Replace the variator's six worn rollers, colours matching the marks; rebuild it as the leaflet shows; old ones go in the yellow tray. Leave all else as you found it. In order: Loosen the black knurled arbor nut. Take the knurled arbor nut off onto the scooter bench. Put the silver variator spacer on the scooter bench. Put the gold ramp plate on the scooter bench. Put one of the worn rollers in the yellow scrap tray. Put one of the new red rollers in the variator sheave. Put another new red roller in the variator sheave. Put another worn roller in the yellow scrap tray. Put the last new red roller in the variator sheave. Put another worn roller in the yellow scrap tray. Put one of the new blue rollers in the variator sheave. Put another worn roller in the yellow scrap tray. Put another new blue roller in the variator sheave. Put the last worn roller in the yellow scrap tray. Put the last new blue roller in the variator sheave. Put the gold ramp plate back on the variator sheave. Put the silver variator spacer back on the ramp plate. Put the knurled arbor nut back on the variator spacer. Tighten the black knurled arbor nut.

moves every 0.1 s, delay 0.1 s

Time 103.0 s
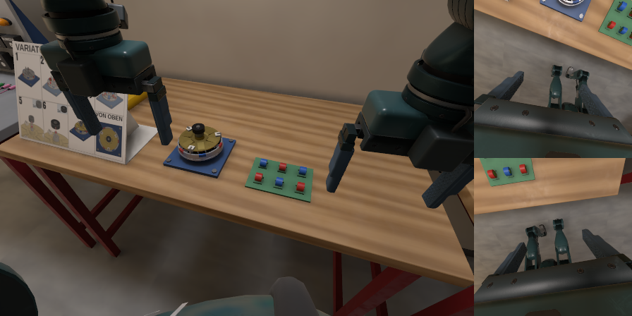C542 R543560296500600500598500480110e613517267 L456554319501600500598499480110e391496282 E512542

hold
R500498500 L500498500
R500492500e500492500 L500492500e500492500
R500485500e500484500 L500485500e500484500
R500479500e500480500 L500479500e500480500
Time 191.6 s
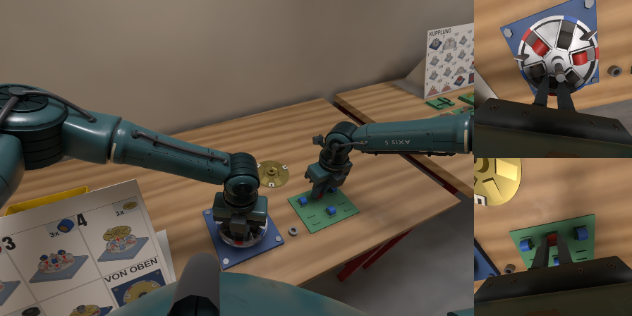C545 R558639348500600501591500541017e604546301 L499632314499600501599501486016e433544304 E492545

R500488500 L500487500
R498475500500501500500e505487496 L499476501e497482499
R496462499 L498463502
R488455494500503500500 L495455508500499500500
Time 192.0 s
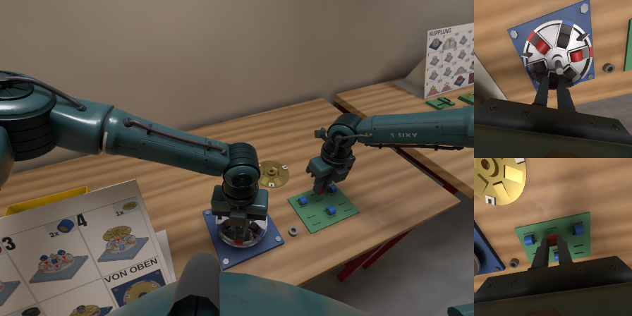C545 R557631348500600501592499540017e605543300 L499624314499600501599501486016e431540304 E492545

R477454487499506500500 L488454517500497501500
R465463480499509500500e494482504 L480463528500496501500
R454478474500512500500e484485512 L471477540500494500500
R448490470500514500500e476491518 L465490547500492500500
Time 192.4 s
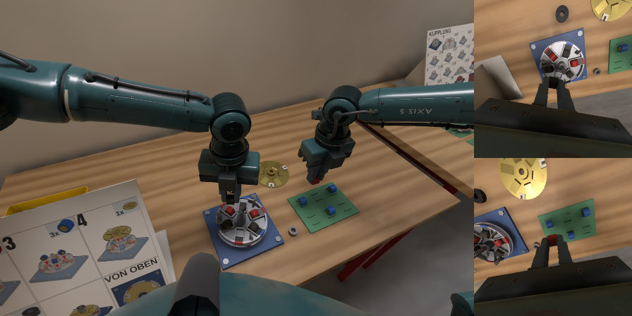C545 R542612339500600501596499527017e603533302 L490605327498600501600502493016e423530302 E492545

R445496469499514500500e469495522 L461497549500491500500
R445499469500514501500e466496522 L456501543500490500500
R446500468500515501500e460499522 L450501534501490501500
R447502469500514501500e456501521 L444501523501490501500
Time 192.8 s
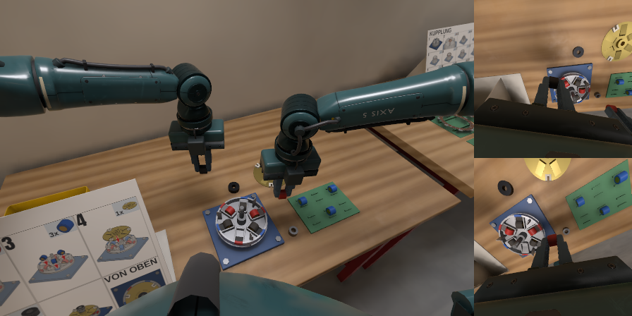C545 R518611325501600501600499506017e588531311 L471604345498600500600502508016e414532300 E492545

R450506471500513501500e455503518 L440500509501490500500
R460515476499511501500e459508514 L439500497500490500500
R474526484499508500500e470517510 L440500487500491500500
R486529492e480517506 L441500483500492501500
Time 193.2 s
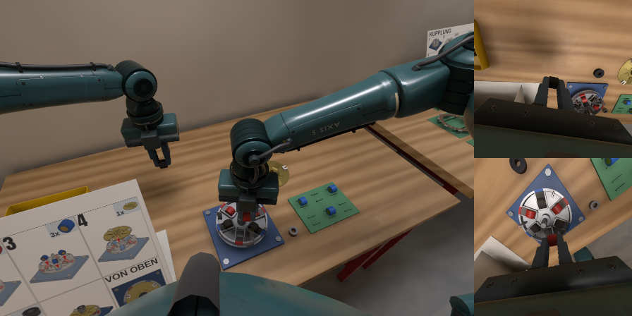C545 R500619315501600500599499489017e570536318 L445605345499600501597501522016e396531290 E492545

R495525497500501501500e491515502 L441500481500491501500
R499515500 L441499481500491500500e464501465
L441500481500492500500e468498464
R500500500 L441499481500492501500e472499464
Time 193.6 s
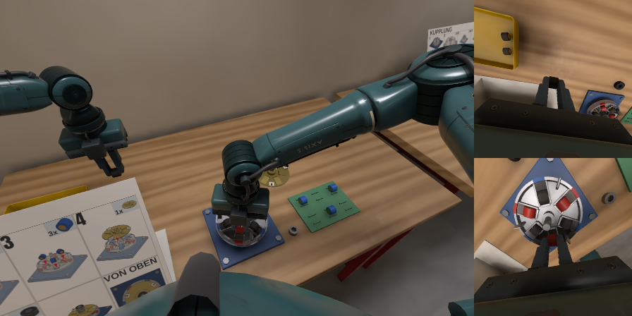C545 R499625314500600500599500488017e568539318 L421603338499600501594501534016e383531278 E492545

L441501480499491501500e475504463
L441501481500491500500e478504463
L441504481500492500500
L446513483500492501500
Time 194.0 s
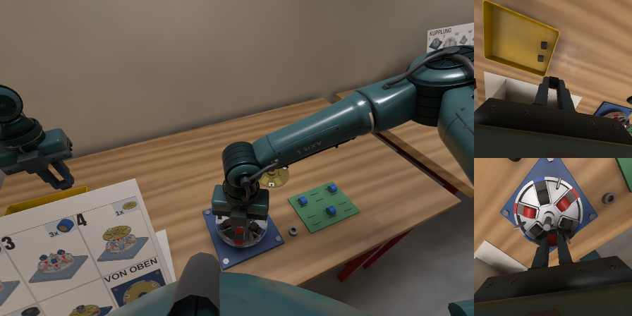C545 R499625314500600500599500488017e567539319 L395604330499600501589500546016e371532262 E492545

L454527485500493501500
L466538489500495500500
L480543493
L491538497500499501500
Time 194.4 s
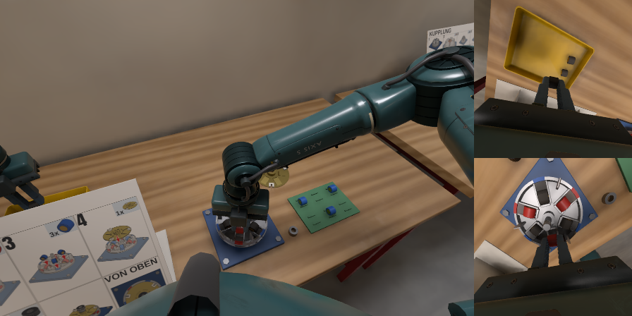C545 R499625314500600500599500488017e567539319 L377617324499600501584500554016e367537253 E492545

L497526499e503505507
L499515500
hold
hold
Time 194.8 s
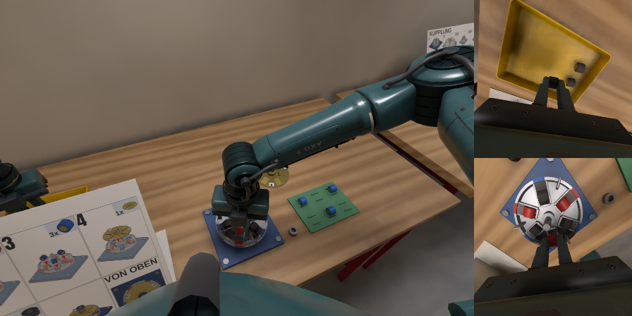C545 R499625314500600500599500488017e567539319 L375628324498600501584501554016e368541255 E492545

hold
hold
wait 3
R500504500501501500500 L501506500
R500508500 L501513499
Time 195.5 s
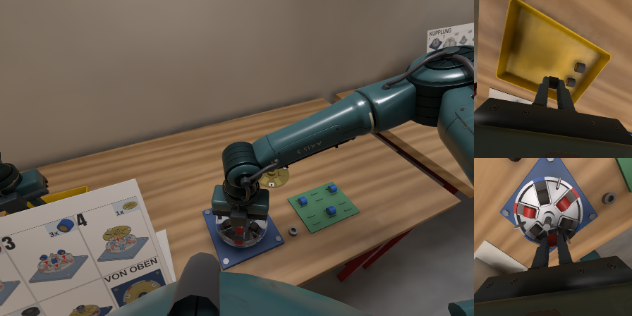C545 R499625314500600500599500488017e567539319 L375628324498600501584501554016e368541255 E492545

R500509500 L500520499
R500509500 L500523499
R500509500 L501520500
R500508500 L500514500
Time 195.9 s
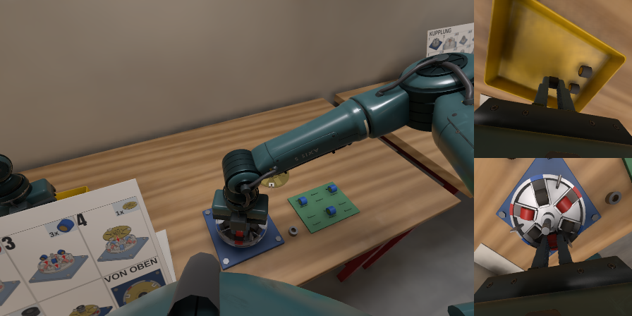C545 R499630314500600501599500487017e566542319 L375638324498600501584501554016e369545258 E492545

R500505500 L500507500
L500502500
hold
hold
R500500500500500500510 L500501500499499500510
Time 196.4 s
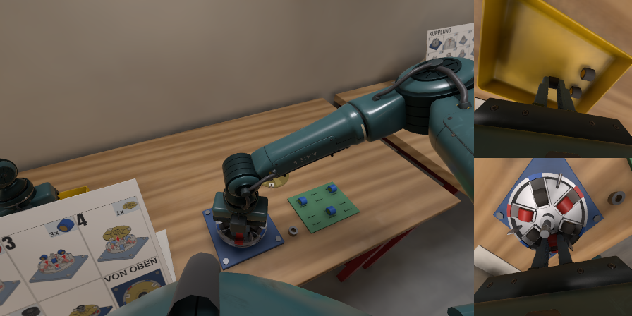C545 R498631314500600501599500487017e566542319 L375639324498600501584501554016e369545259 E492545

R500500500500500500509 L500501500499499500509
L500501500500500500500
hold
R500496500 L500496500
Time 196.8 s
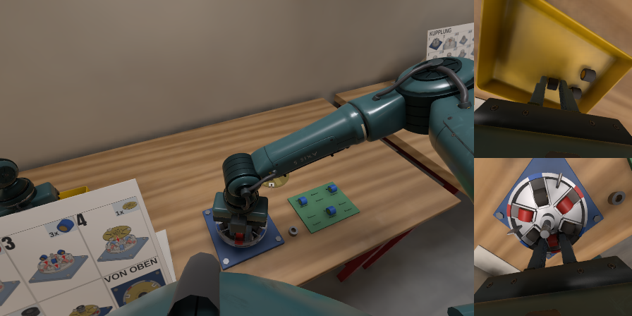C545 R499631314500600501599500487026e566542319 L375640324498600501584501555025e369545259 E492545

R500488500 L500488500
R502478501500499500500 L501477501
R506468502 L502465501
R515468504500497500500 L509459503500502500500
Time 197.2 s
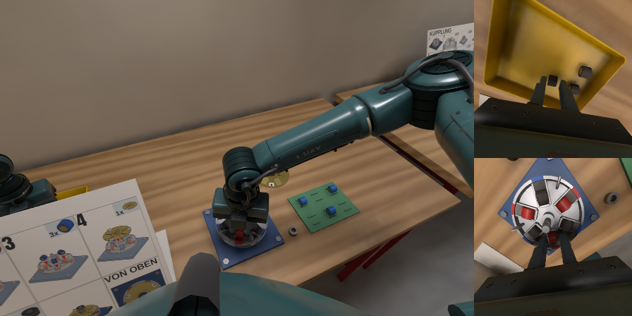C545 R499624314500600501599500488026e569537318 L376632324498600501584501555025e368542256 E492545

R528477509500493500500 L521459507500504500500e501482500
R541487513499490500500 L534468512499505500500
R551495516499488500500 L547481516499507499500
R557500517500487499500 L554492518500508499500
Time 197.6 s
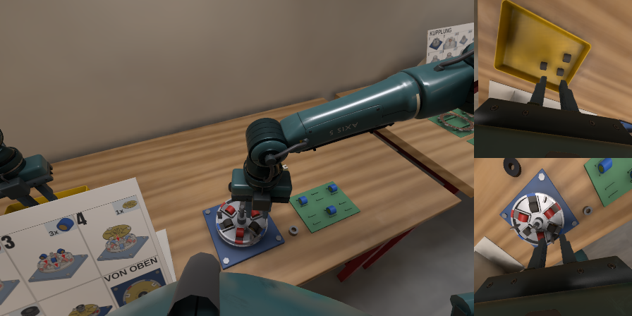C545 R511614318499600501600501498026e582532314 L384616327498600501586501550025e369536257 E492545

R558500517500487499500e547498472 L557498518500509500500e519495534
R557500517500487500500e543498469 L558500518500509500500e523495537
R557501518500487500500 L558500519500509500500e526499537
R555504518500487499500 L557500519500509499500e529500536
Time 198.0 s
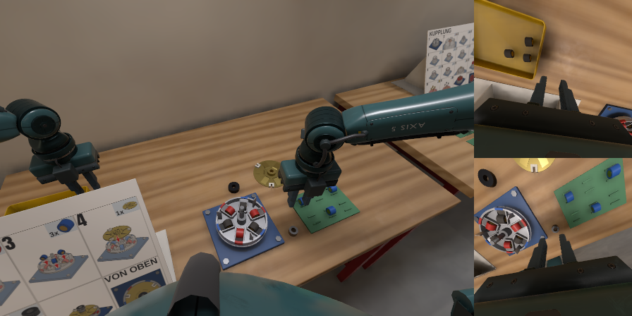C545 R540615327499600501598501520026e607533297 L413615335498600501593502537025e380535276 E492545

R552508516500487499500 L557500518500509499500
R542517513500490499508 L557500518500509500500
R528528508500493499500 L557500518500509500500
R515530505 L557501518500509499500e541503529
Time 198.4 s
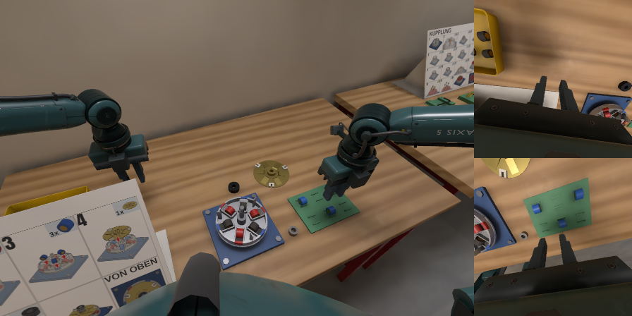C545 R560620333500600500593500536032e615537289 L438615343498600500597502523025e395536291 E492545

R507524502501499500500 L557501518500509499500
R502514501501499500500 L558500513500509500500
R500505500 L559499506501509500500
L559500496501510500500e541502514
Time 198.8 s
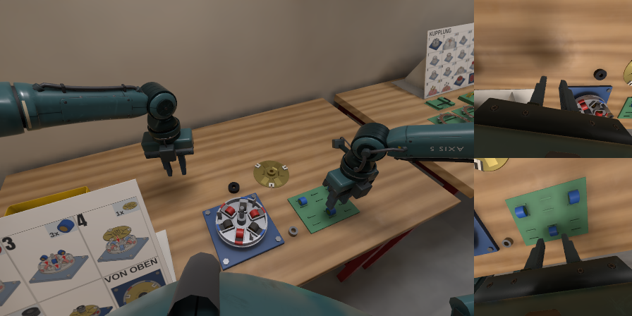C545 R563630334500600501592500539034e614539290 L464615350498600500600502509025e415539301 E492545

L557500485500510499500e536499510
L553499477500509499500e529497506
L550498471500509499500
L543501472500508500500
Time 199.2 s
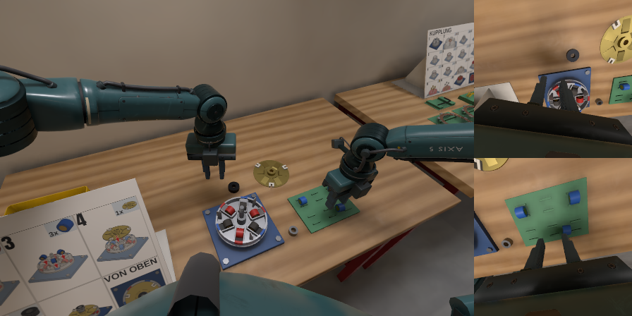C545 R563629334500600501592500539034e614539290 L489615342499600501600501495025e430538304 E492545

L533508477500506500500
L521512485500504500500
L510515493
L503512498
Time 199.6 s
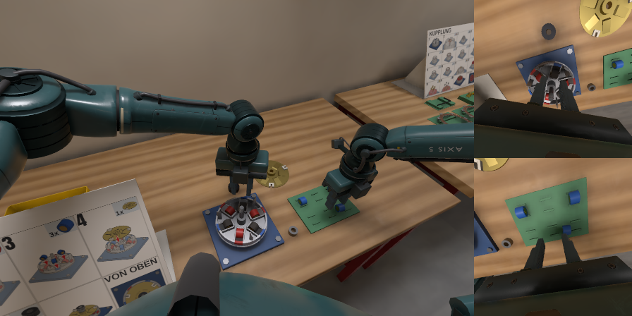C545 R563630334500600501592500539034e614539290 L502619333498600501599502487025e437541305 E492545

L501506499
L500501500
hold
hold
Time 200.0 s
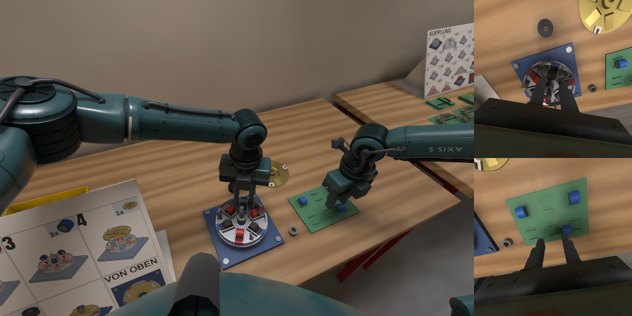C545 R563630334500600501592500539034e614539290 L502621333498600501599502487025e437542305 E492545

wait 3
R504502502500501500500 L499505500
R508504504500503500500 L499511499
R514505506499506500500 L499516499500501499500
R518505507499507500500 L500519499e503508500
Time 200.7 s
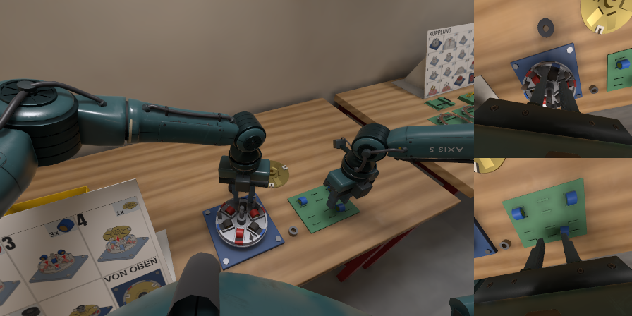C545 R566631335500600501594500535034e615540289 L502624333499600501599501486025e437545305 E492545

R513510505500505500500 L499517500
R507516503 L500512499
R503517501500501500500 L500506500
R501513500
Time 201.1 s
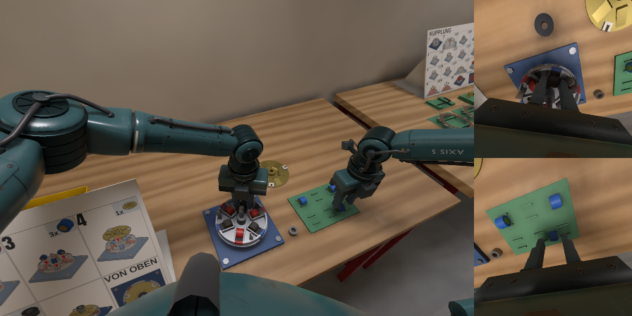C545 R571636337500600500596500529034e615542290 L502631332499600501599501486025e438547305 E492545

R500507500 L500500500
hold
hold
R500500500500500500466 L500500500500500500474
R500500500
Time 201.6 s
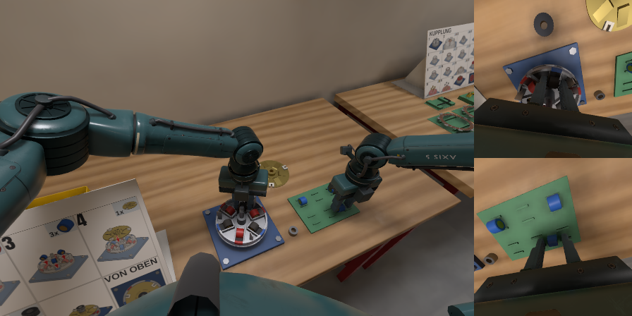C545 R571639337500600500596500529034e614543290 L502631333499600501599501486025e438547305 E492545

hold
hold
hold
hold
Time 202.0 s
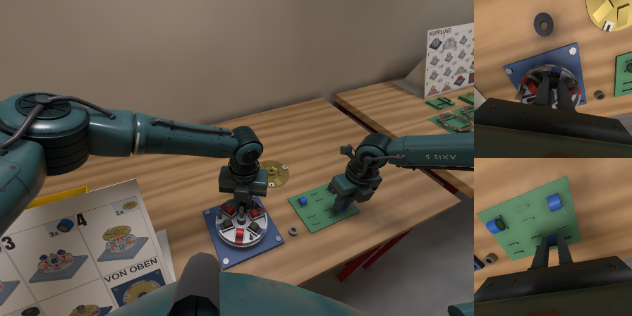C545 R571639337500600500596500529017e614543290 L502631333499600501599501486016e438547305 E492545

R500499500 L500499500
R500491500 L500492500
R499481500 L499482501
R497468501 L498469502500499500500
R492457500500501500500 L494461504
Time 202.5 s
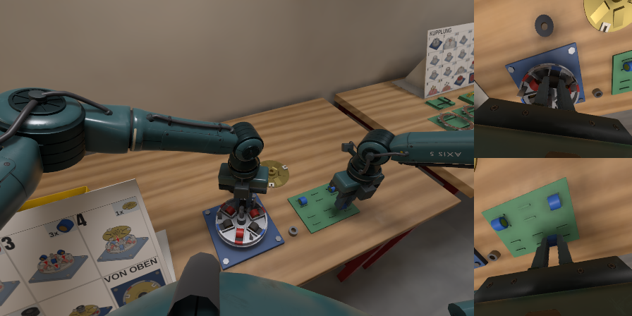C545 R571633337500600500596500529017e616540288 L501625333499600501599501486016e436543305 E492545

R479453499500504500500 L484464511500497500500
R465458498499506500500 L472473519500495500500e480482497
R451471499499508500500e480486524 L460486527500493500500
R442485498500510500500e468487534 L452496532500491500500
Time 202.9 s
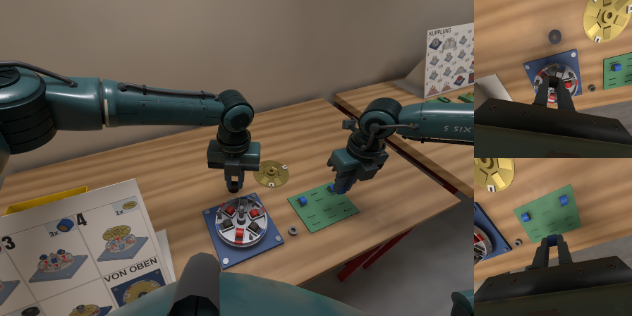C545 R561615337499600500597501524017e615536289 L494612338499600501600501490016e430536304 E492545

R437495497500511500500 L445501529500490501500
R437499497500511500500 L441502522500491501500
R437500496500511501500 L439501512500491500500
R438500496500511501500e451498529 L438500502500490500500e459496483
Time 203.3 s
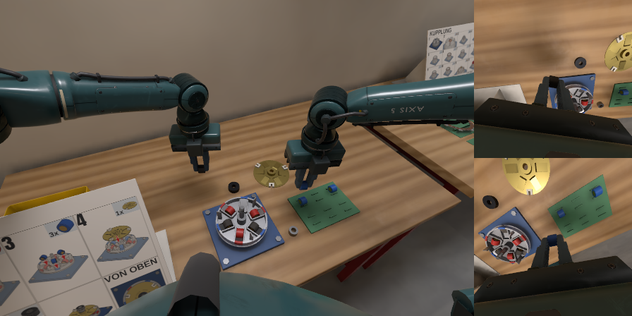C545 R531611335500600500600500506017e594532308 L468611350499600501600501506016e412537299 E492545

R440503497500511500500 L438500494500490501500e458492479
R445508497500509500500 L439499490500491501500e458496476
R460520497500507501500 L439500488500491500500e459496472
R476530499501504501500 L440500487500491500500
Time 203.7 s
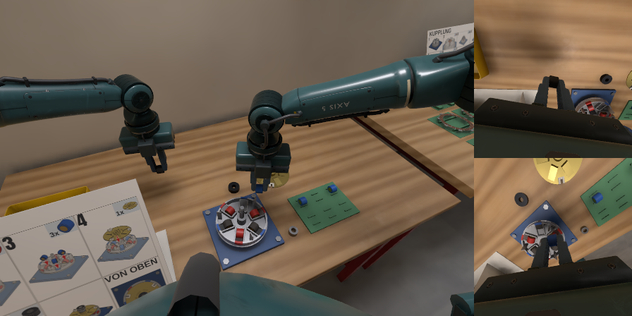C545 R505614333500600499600500491017e573535317 L440611348499600501598501521016e394535289 E492545

R490528500501502501500 L440500487500491500500
R497520500 L439500487500490501500
R500511500500500500500 L438500487500490501500e473500469
L439500488500491500500e478499472
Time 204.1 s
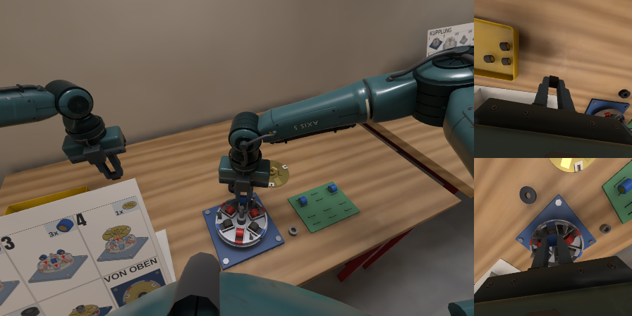C545 R501624333499600500599501488017e569539318 L416611343499600501594500534016e382535278 E492545

L439500488500491500500e481500473
L439502487499491501500
L443507487499492501500
L450515489500492500500
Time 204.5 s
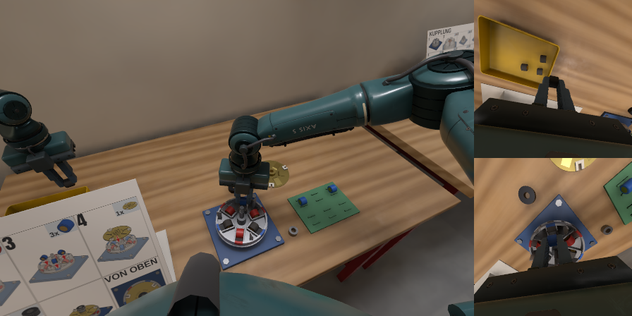C545 R501625333499600500599501488017e569540318 L386612337499600501588500548016e372537264 E492545

L464526493501494500500
L479534496500497501500
L491530498
L498520499
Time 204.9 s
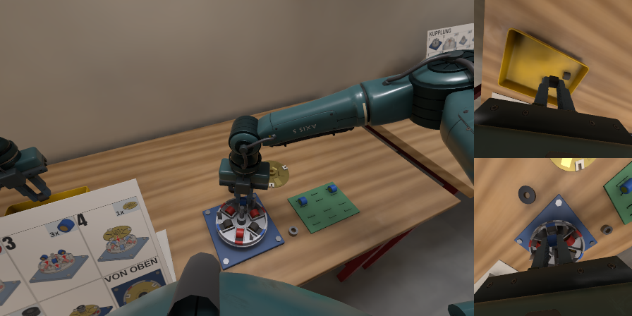C545 R501625333499600500599501488017e569540318 L372622334499600500584500554016e371541263 E492545

L500510500
Le501498502
hold
hold
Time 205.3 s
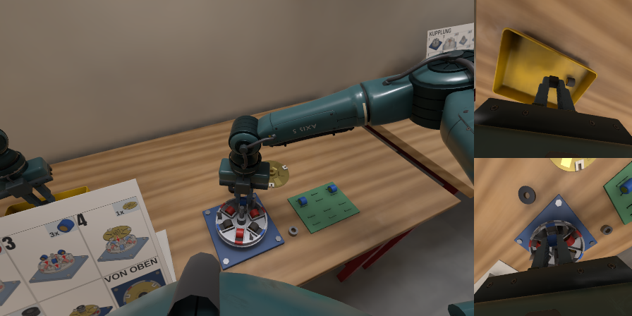C545 R501625333499600500599501488017e569540318 L372628334499600501584501554016e372543264 E492545

hold
hold
hold
R500504499 L500506499500499500500
R500507499 L500513499
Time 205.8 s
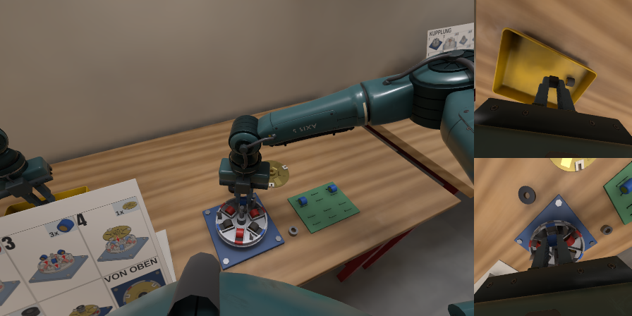C545 R501626333499600500599501488017e569540318 L372629334499600501584501554016e372543265 E492545

R499509499 L500519499
R499509499 L500521500501500500500
R500509500 L500519500
R500508500 L501514500
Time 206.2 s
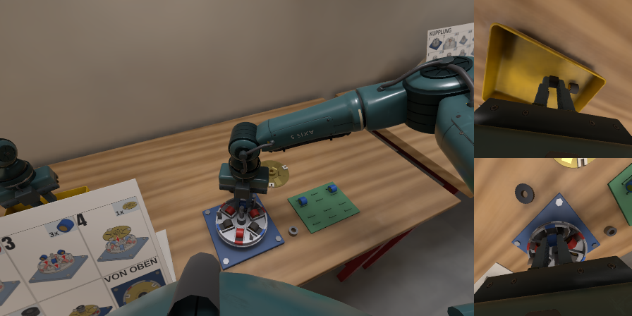C545 R501630333500600500599500488017e568542319 L372637334499600501584500555016e373547266 E492545

R500505500 L500507500
hold
L500502499
hold
R500500500500500500510 L500502499499500500510
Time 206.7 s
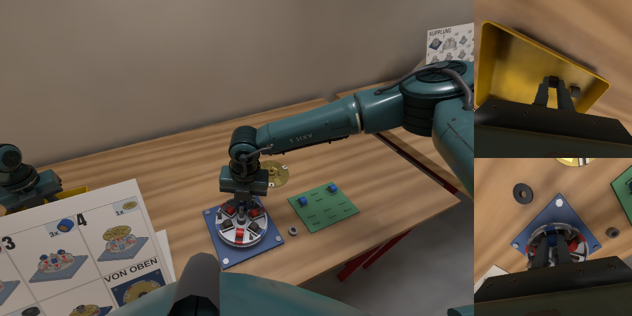C545 R501631333499600500599501488017e568543319 L372639334499600502584500555016e373548267 E492545

R500500500500500500509 L500502499499500500509
hold
hold
R500498500 L500498500
